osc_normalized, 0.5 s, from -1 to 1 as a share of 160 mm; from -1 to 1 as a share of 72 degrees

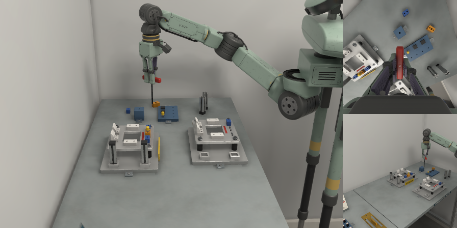R 776 -64 190, 1 -1 -100, -44 -90 0, 14. Base. Camera 527 1350 669, 11 -91 -40, -99 -12 -1

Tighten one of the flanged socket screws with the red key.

[-0.472, 0.227, -0.002, -0.002, 0.000, 0.287, 1.00, 0.000, 0.000, 0.000]
